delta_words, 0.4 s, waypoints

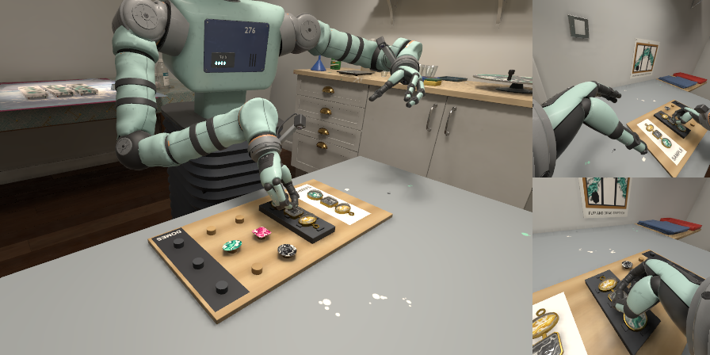R 65 281 503, 58 79 -20, -33 0 -94, 0, tips 14 33 90, 16 42 91, 6 37 57. L 278 111 705, -67 60 -43, -46 13 88, 81, tips 13 10 103, 18 -89 104, 3 -89 105. Camera 316, 1 40 91, 100 -4 0

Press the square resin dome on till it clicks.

R down 15 away 1t501503498i501497498m500500500 L right 0 tipaway 0
